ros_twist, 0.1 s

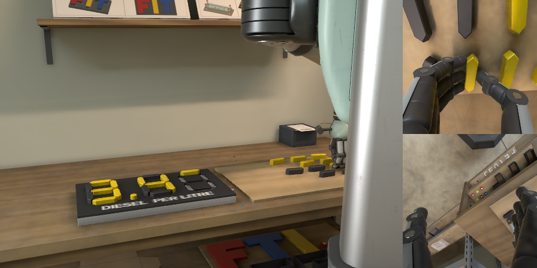R 396 -146 277, 0 0 -100, 0 100 0, 126, tips 0 -75 145, 23 74 147, 0 74 147, -23 74 147. L 647 65 31, -1 1 -100, 89 45 0, 13, tips 0 18 145, 23 -13 147, 0 -13 146, -23 -13 146. Base. Camera -683 144 425, 93 28 -23, 29 -96 -1

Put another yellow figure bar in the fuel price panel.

right_twist: {linear: {x: 0.000, y: 0.000, z: 0.000}, angular: {x: 0.00, y: 0.00, z: 0.00}}
right_gripper: {position: 0.126}
right_thumb: {thumb_x: 0.000, thumb_y: 0.000, thumb_z: 0.000}
right_index: {index_x: 0.000, index_y: 0.000, index_z: 0.000}
right_middle: {middle_x: 0.000, middle_y: 0.000, middle_z: 0.000}
right_ring: {ring_x: 0.000, ring_y: 0.000, ring_z: 0.000}
left_twist: {linear: {x: -0.008, y: 0.017, z: 0.099}, angular: {x: -0.07, y: -0.03, z: -0.09}}
left_gripper: {position: 0.000}
left_thumb: {thumb_x: 0.000, thumb_y: -0.015, thumb_z: -0.005}
left_index: {index_x: 0.000, index_y: 0.000, index_z: 0.000}
left_middle: {middle_x: 0.000, middle_y: 0.000, middle_z: 0.000}
left_ring: {ring_x: 0.000, ring_y: 0.000, ring_z: 0.000}
cmd_vel: {linear: {x: 0.000, y: 0.000}, angular: {z: 0.00}}
